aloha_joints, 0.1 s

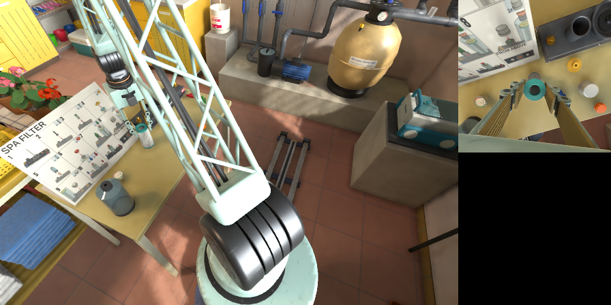R joints 29 44 111 0 25 -2, 660 -351 913, 0 0 -100, -45 -89 0, 52. Torso joints 199. Base. Camera 10 141 1623, 25 -57 -78, -92 -40 0
[0.507, 0.774, 1.940, -0.001, 0.430, -0.043, 0.30, 0.199, 0.000, 0.000, 0.000]

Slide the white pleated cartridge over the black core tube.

[0.508, 0.765, 1.938, -0.001, 0.441, -0.044, 0.29, 0.199, 0.000, 0.000, 0.000]
